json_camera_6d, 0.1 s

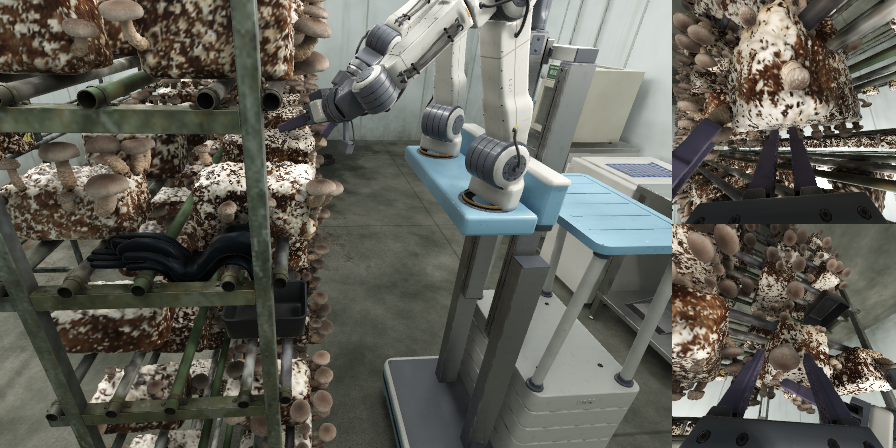R -37 -224 897, -60 79 9, 43 42 -80, 56. L -107 -214 841, -73 10 68, -63 30 -72, 14. Camera 1604, 3 -88 -47
{"right": {"position": [-0.037, -0.224, 0.897], "rotation": [0.675, 0.442, 0.591, 0.429, 0.417, -0.801], "gripper": 0.056}, "left": {"position": [-0.107, -0.214, 0.841], "rotation": [0.271, 0.950, 0.158, -0.629, 0.299, -0.718], "gripper": 0.014}}

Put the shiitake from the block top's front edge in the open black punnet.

{"right": {"position": [-0.043, -0.217, 0.898], "rotation": [0.675, 0.442, 0.590, 0.428, 0.416, -0.802], "gripper": 0.056}, "left": {"position": [-0.107, -0.209, 0.844], "rotation": [0.282, 0.948, 0.150, -0.629, 0.300, -0.717], "gripper": 0.014}}
